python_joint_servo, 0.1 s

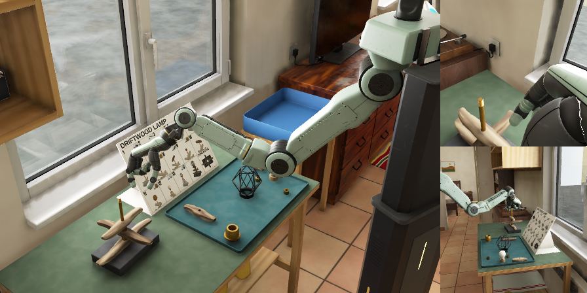R joints -43 34 81 28 -76 8, 490 581 242, -37 35 -86, 67 74 1, 20, tips 20 28 148, 20 83 150, 8 53 89, -13 48 79. Torso joints 703. Base. Camera -765 1050 1196, 72 -45 -53, -53 -85 0
arm.servo_j([-0.752, 0.587, 1.413, 0.492, -1.332, 0.147])
arm.gripper.move(0.020)
arm.move_thumb(0.020, 0.028, 0.148)
arm.move_index(0.020, 0.083, 0.150)
arm.move_middle(0.008, 0.053, 0.089)
arm.move_ring(-0.013, 0.048, 0.079)
torso.move(0.703)
base.move(0.000, 0.000, 0.000)

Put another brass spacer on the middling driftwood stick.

arm.servo_j([-0.655, 0.565, 1.429, 0.598, -1.437, -0.025])
arm.gripper.move(0.017)
arm.move_thumb(0.020, 0.030, 0.148)
arm.move_index(0.020, 0.080, 0.150)
